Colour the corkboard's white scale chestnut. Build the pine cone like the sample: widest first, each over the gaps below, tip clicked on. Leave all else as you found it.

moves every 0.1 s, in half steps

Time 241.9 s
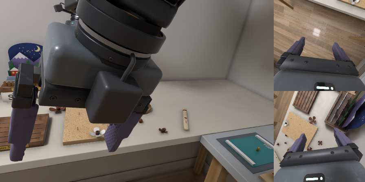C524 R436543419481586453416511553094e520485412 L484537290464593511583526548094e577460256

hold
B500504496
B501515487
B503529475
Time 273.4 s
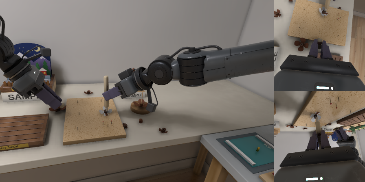C524 R481565383427559534458500409015e601501334 L444572372559579520533500405016e409461306

R500494502
R500490498
R499490488
R496494480
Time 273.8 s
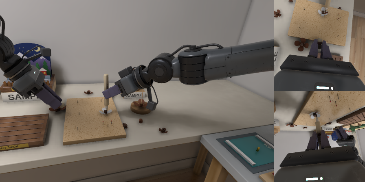C524 R481563382427559534458500409015e601501333 L444572372559579520533500405016e409461306

R497502486
R498508494
R500508498
R500506500
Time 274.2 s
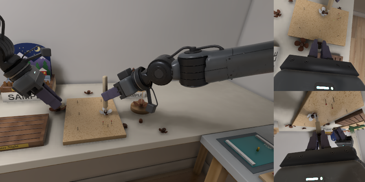C524 R480564380427559534458500409015e601502332 L444572372559579520533500405016e409461306

R498504506
R497502510
R497502512
R497500510
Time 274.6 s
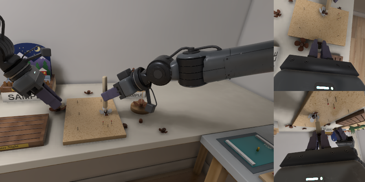C524 R480565382427559534458500409015e600502333 L444572372559579520533500405016e409461306

R497500508
hold
R500494500
R502490498
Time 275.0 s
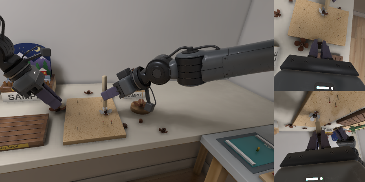C524 R480565383427559534458500409015e600502334 L444572372559579520533500405016e409461306

hold
R500498500
hold
hold
R510498497
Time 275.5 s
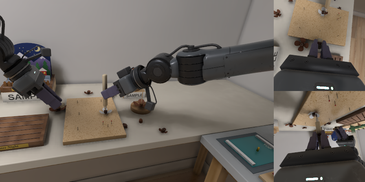C524 R480564383427559534458500409015e600502333 L444572372559579520533500405016e409461306

R519496493
R517502493
R506508496
R500508500
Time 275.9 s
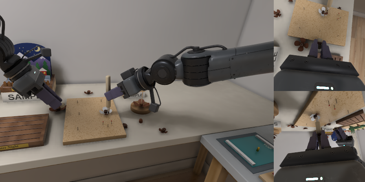C524 R483564382427559534458500409015e603501333 L444572372559579520533500405016e409461306

R498504500
R498504504
R496502506
R495502508
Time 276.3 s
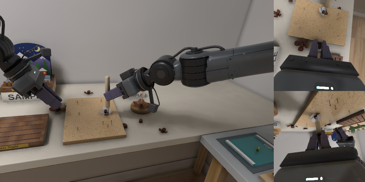C524 R482565382427559534458500409015e602501333 L444572372559579520533500405016e409461306

R497502508
hold
R500500502
R500494500
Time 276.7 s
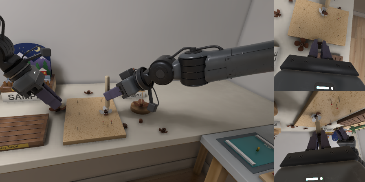C524 R482565383427559534458500409015e601501334 L444572372559579520533500405016e409461306

R498490498
R491490489
R485494483
R489502485
